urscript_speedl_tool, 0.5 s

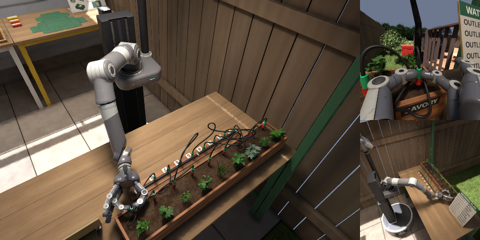R -158 906 401, 29 -1 -96, -96 -1 -29, 4, tips 0 -17 159, 30 94 176, 0 11 161, -30 95 176. Base. Camera 1873, 3 70 71, 100 -4 0

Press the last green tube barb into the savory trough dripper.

speedl(in_tool([0.003, 0.001, -0.003, 0.00, 0.00, 0.00]), a=5)
rq_move(226)
set_thumb([0.000, -0.035, 0.012])
set_index([0.000, 0.016, -0.007])
set_middle([0.000, 0.046, 0.018])
set_ring([0.000, 0.013, -0.007])
set_base([0.000, 0.000, 0.000])
